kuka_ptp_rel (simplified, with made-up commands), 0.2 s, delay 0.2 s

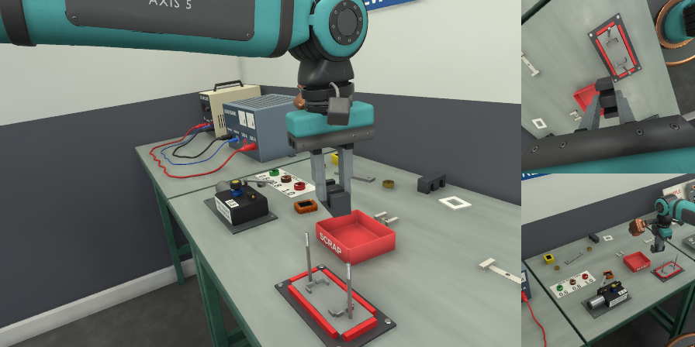R joints 15 -14 115 0 79 -75, 492 -116 151, 1 0 -100, -86 50 -1, 27. Camera 129 -408 357, 58 74 -34, 75 -65 -12

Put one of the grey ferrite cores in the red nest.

PTP_REL {A1 1.58, A2 -0.74, A3 2.61, A4 -0.04, A5 -1.72, A6 -3.15}
GRIP(0.4)
